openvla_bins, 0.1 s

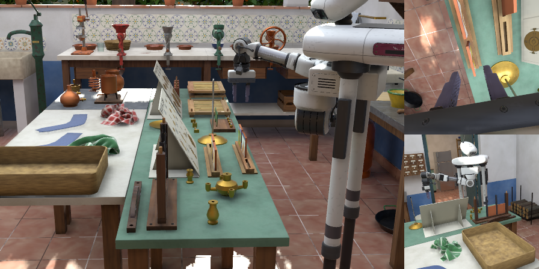R 165 -152 2147, -1 96 28, -100 1 -4, 40. Base. Camera 690, 1 -96 -28

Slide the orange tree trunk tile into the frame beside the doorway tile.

130 144 136 128 128 128 94 128 128 128
